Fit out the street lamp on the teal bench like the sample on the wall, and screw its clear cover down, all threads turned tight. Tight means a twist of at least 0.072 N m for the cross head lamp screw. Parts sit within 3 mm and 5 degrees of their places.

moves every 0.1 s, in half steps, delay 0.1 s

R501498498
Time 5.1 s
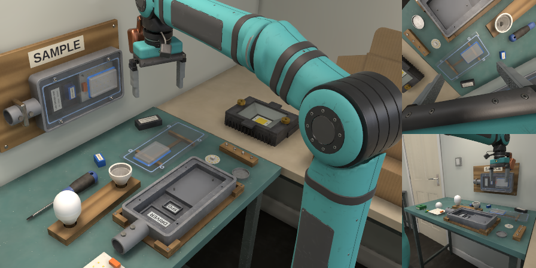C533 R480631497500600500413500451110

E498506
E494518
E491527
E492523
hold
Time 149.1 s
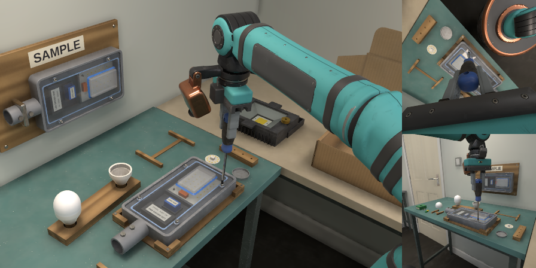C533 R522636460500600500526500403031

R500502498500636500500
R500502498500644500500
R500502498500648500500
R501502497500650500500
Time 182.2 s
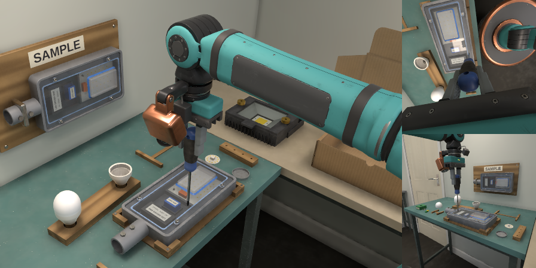C533 R500630433500600500591500458031

R476498466500372500500
R480498473500396500500
R485498480500424500500
R492498488500454500500
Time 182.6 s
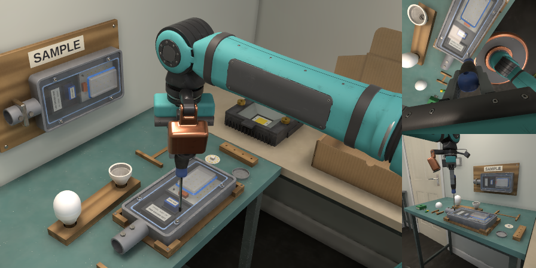C533 R497630428500600500598500518031

R496498493
hold
hold
hold
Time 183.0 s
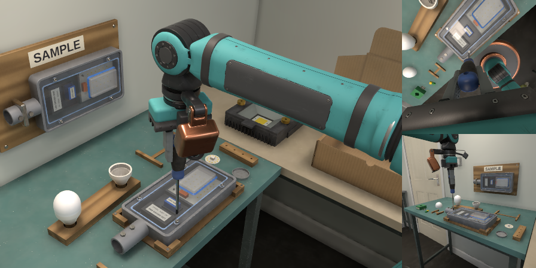C533 R496630427500600500593500537031

hold
R501498498500510500500
R501500498500520500500
R501508498500524500500
R503518499500520500500
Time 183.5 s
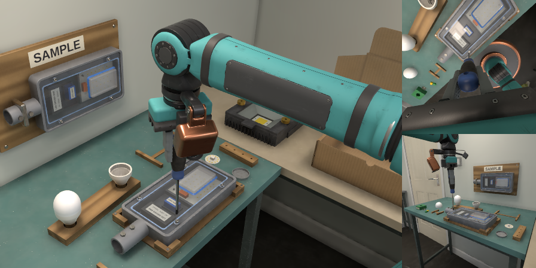C533 R496630427500600500595500531031

R503524499
R502524499
R501520498
R501514498500504500500
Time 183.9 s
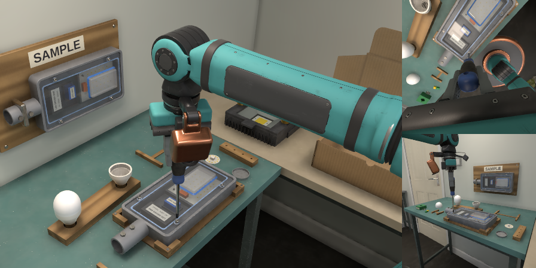C533 R496634427500600500597500525031

R500508498500522500500
R500504498500550500500
R500502498500586500500
R500500498500618500500
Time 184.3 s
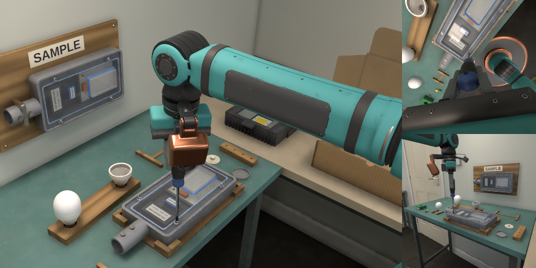C533 R496636427500600500599500510031

R500500498500638500500
R502500498500648500500
R501500497500650500500
R502500499500652500500
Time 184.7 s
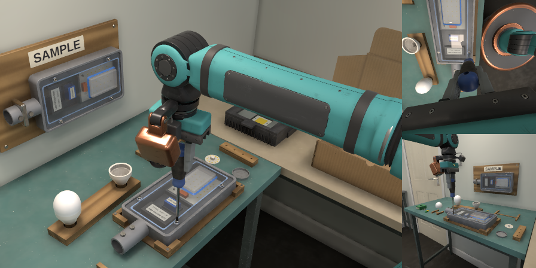C533 R496636427500600500581500441031

R501500499500652500500
R501500498500652500500
R501500498500652500500
R500500498500652500500
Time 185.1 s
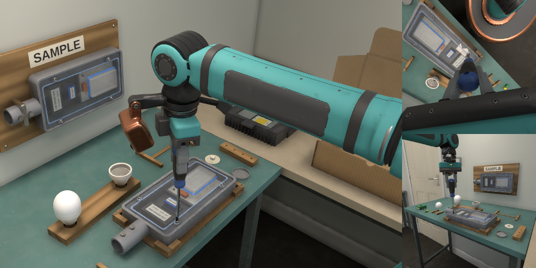C533 R496636427500600500511500401031

R500500498500650500500
R500500498500650500500
R501500497500650500500
R501500497500652500500
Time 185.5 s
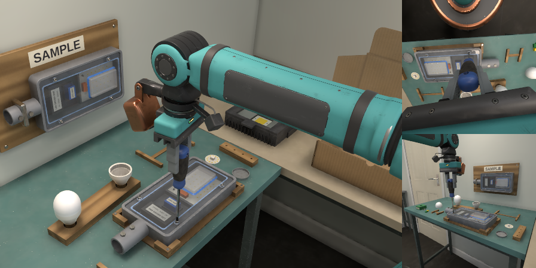C533 R496636427500600500435500424031

R500502497500652500500
R499500497500652500500
R501500498500652500500
R500500498498652500500
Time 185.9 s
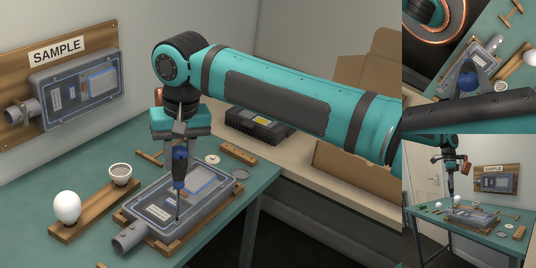C533 R496636427500600500400500497031

R500500500498652500500
R500500500499652498500
R499500498499652498500
R499500498499652498500
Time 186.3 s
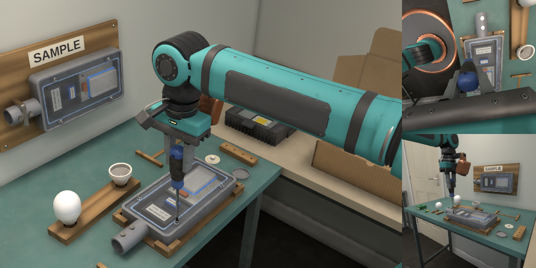C533 R496636427500600500430500571031

R501500498500650500500
R501500498500650500500
R501500498500646500500
R500498498498596500500
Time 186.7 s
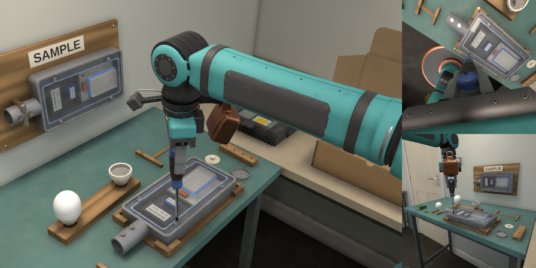C533 R496636427500600500505500600031

R500494500498526500500
R502492499498452501500
R501492497500400500500
R501494498500372500500
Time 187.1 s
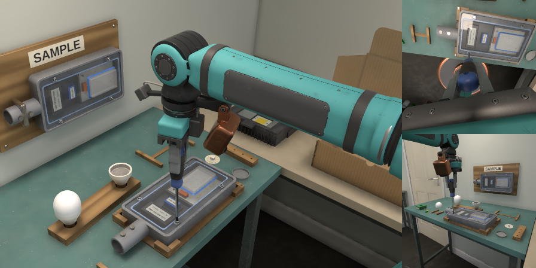C533 R496635427500600500518501598031

R500496498502358500500
R500498498500354500500
R501498498500352500500
R501498498500352500500
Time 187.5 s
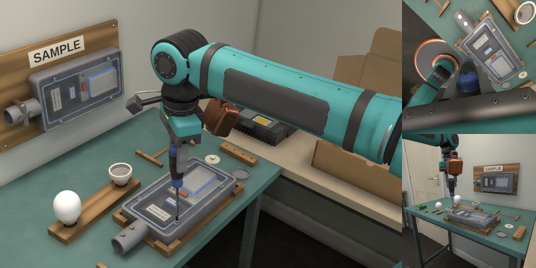C533 R496635427500600500454500589031

R501498498502352501500
R502498499501352502500
R501498497501350502500
R501498498500350500500
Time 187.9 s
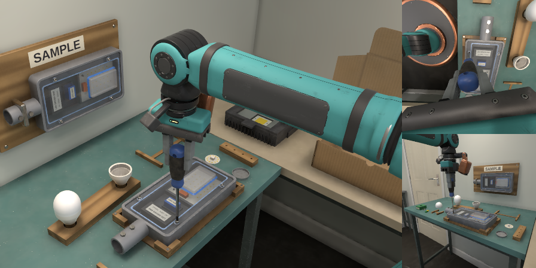C533 R496635427500600500402500518031

R502498498500350500500
R502498498500352500500
R503498499500352500500
R501498498500352500500
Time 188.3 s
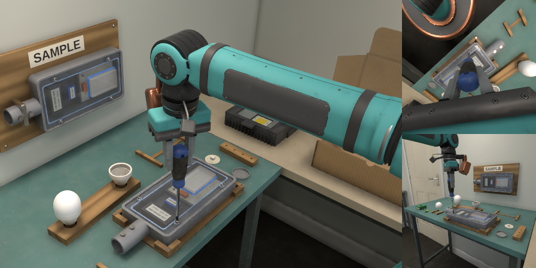C533 R496635427500600500414500449031

R501498499500350500500
R502498499498350501500
R502498499498350501500
R500498500500350500500
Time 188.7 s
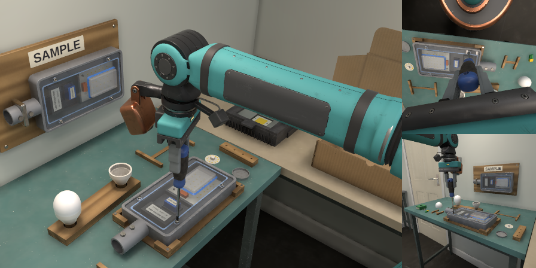C533 R496635427500600500488500401031

R500498500500350500500
R500498498500350500500
R501498498500352500500
R501500498500352500500
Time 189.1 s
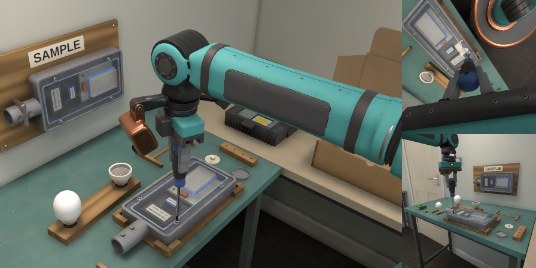C533 R496635427500600500556500417031

R501504499500352500500
R500506500500378500500
R500504500500422500500
hold
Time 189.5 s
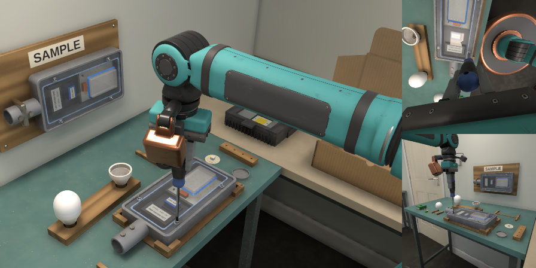C533 R496636427500600500599500487031

hold
hold
hold
R500500498500504500500
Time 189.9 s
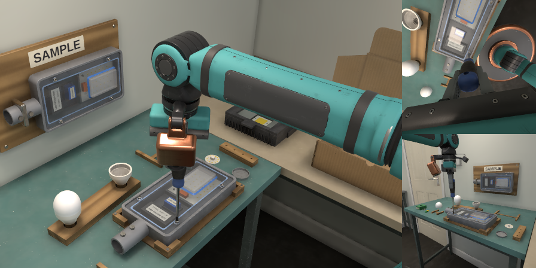C533 R496636427500600500600500497031

R500500498500524500500
R500500498500550500500
R502500498500588500500
R502500498500618500500
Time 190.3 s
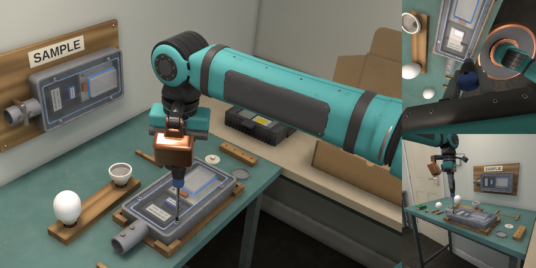C533 R496636427500600500599500488031

R501500498500638500500
R501500497500646500500
R501500497500648500500
R500500497500648500500
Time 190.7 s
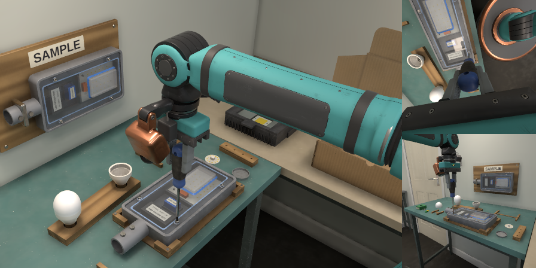C533 R496636427500600500569500428031

R501500498500648500500
R501500498500648500500
R500500498500650500500
R500500498500650500500
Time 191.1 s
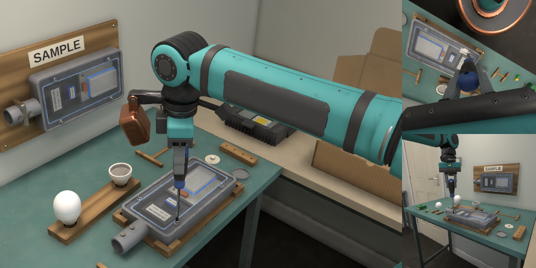C533 R496636427500600500496500400031

R501500498500650500500
R501500497500648500500
R500500497500648500500
R500500497498650499500
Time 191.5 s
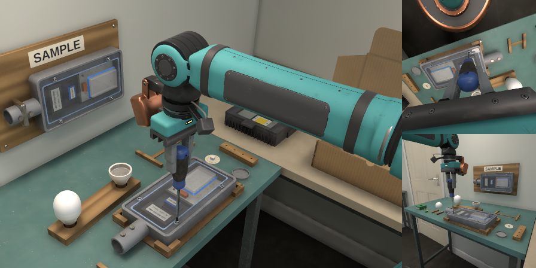C533 R496636427500600500424500435031

R499500497498650499500
R501500498498650499500
R500500498500650500500
R500502498500650500500
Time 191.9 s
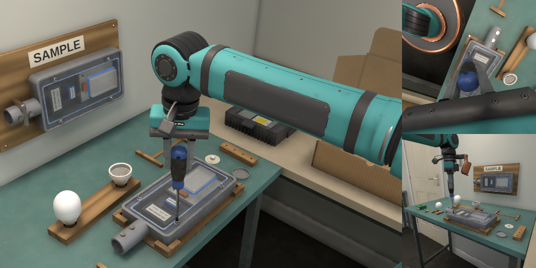C533 R496636427500600500402500520031

R499500498499648498500
R500500500499648498500
R500500500499648498500
R501500498498650499500
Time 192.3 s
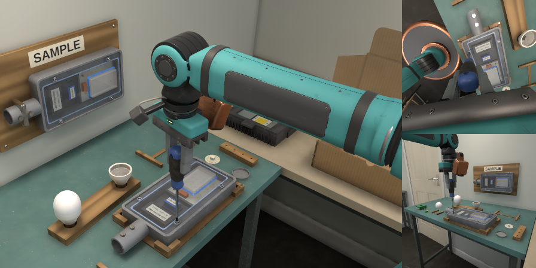C533 R496636427500600500439500579031

R501500498500650500500
R500500498500646500500
R502498498500594500500
R502494500498526500500
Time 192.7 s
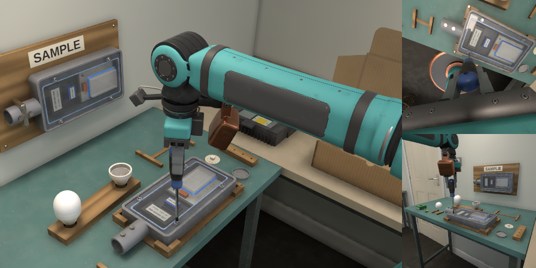C533 R496636427500600500516500599031

R502492499498452501500
R499492498500400500500
R499494498500370500500
R500496498502356500500
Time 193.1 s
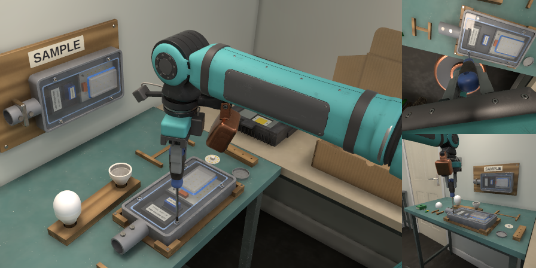C533 R496635427500600500502500600031

R500498498500352500500
R501498498502352501500
R501498498500352500500
R503498497502352501500
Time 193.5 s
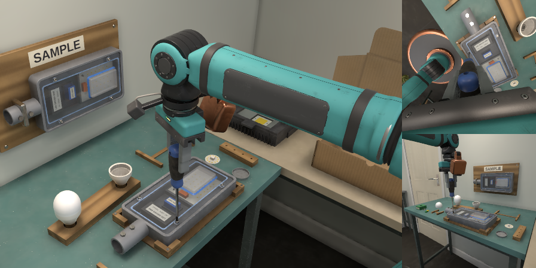C533 R496635427500600500430500571031

R503498497500350500500
R501498497501350502500
R501498498500350500500
R500498498500350500500
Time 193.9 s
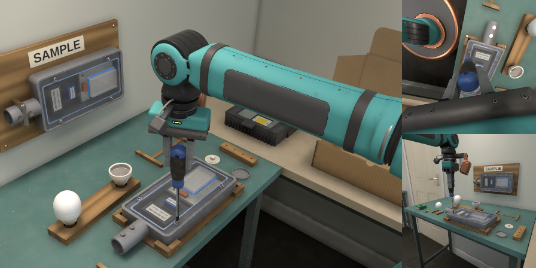C533 R496635427500600500400500508031

R502498498500352500500
R503498499500352500500
R503498499499352502500
R501498499500350500500
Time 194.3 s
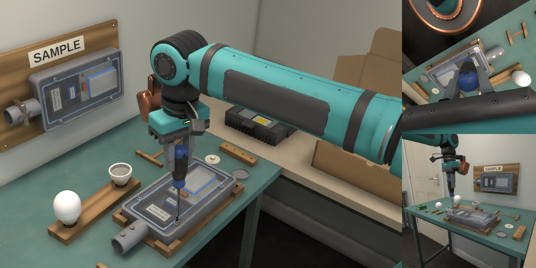C533 R496635426500600500433500426031

R500498500500350500500
R500498500500350500500
R500498500500350500500
R502498498500350500500
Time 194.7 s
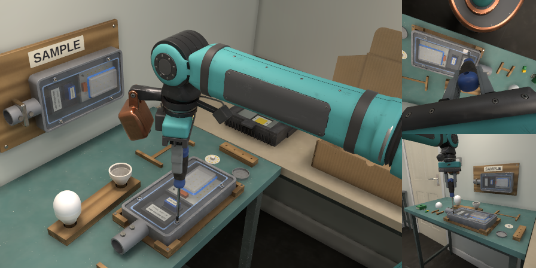C533 R496635427500600500508500400031

R500498498500350500500
R501498498498350499500
R500500500498352499500
R500504500500352500500
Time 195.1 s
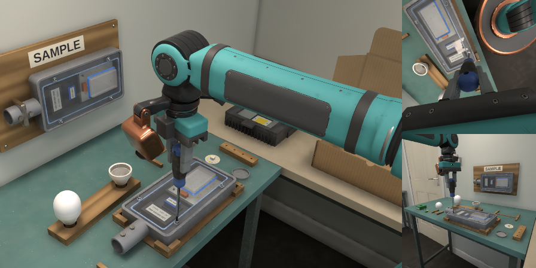C533 R496635427500600500571500430031

R502506499500394500500
R501504497500460500500
R502500498500534500500
R500500498500592500500
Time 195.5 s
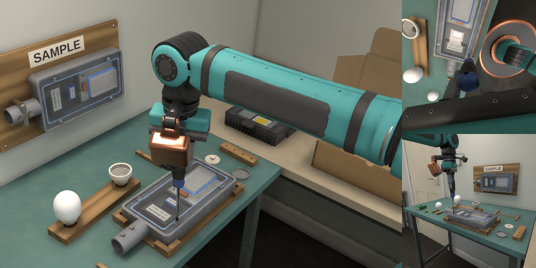C533 R496636427500600500599500483031

R502500498500626500500
R501500497500642500500
R501500497500648500500
R502500499500650500500
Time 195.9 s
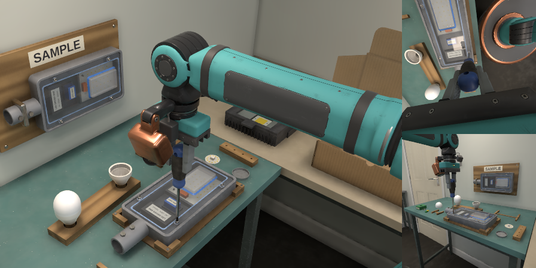C533 R496636427500600500568500427031

R501500498500650500500
R501500498500650500500
R500500498500650500500
R500500498500648500500
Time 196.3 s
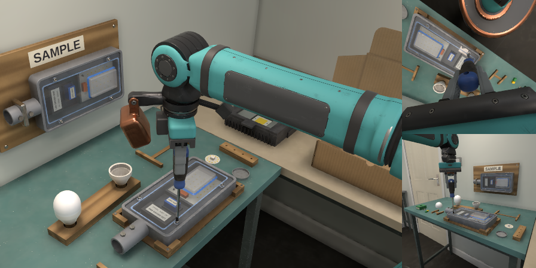C533 R496636427500600500493500400031

R500500498500648500500
R501500497500648500500
R501500497500650500500
R500500497500650500500
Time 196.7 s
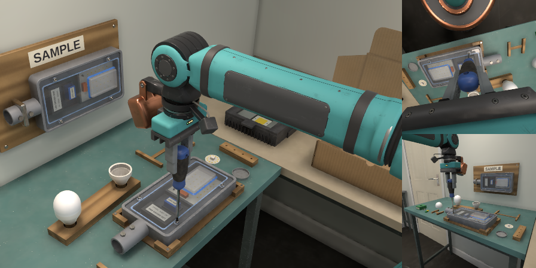C533 R496636427500600500430500429031

R499500497498650499500
R501500498498650499500
R500502498498650500500
R500502498500648500500
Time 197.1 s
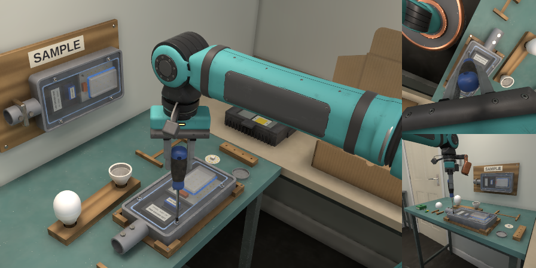C533 R496636427500600500401500513031

R500500498500648498500
R499500498499648498500
R500500500499650498500
R501502499499650499500
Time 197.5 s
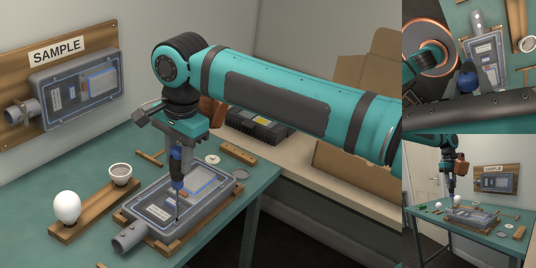C533 R496636427500600500433500574031

R501500498500650500500
R501500498500650500500
R500500498498628500500
R500500500498586500500
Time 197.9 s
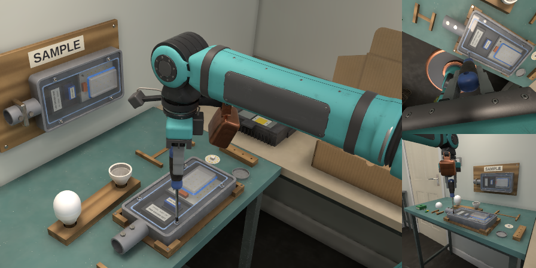C533 R496636427500600500508500600031

hold
hold
hold
R501500497
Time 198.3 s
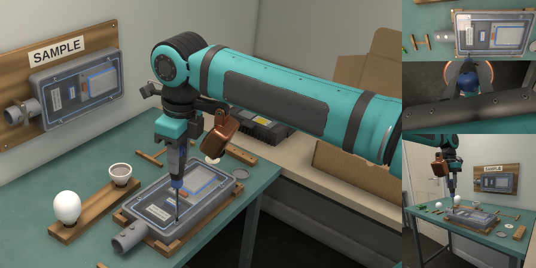C533 R496636427500600500544500590031

hold
R501498497500490500500
R501494497500468500500
R501492497500436500500
R501492497500400500500
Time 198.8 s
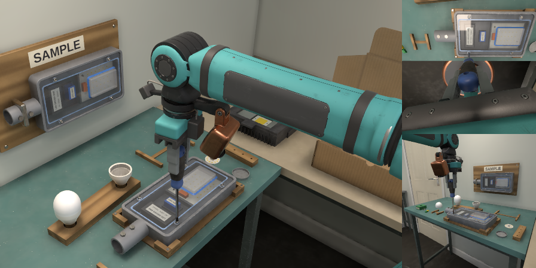C533 R496636427500600500536500593031

R501494497500374500500
R500496498500360500500
R500498498500354500500
R500498498500352500500
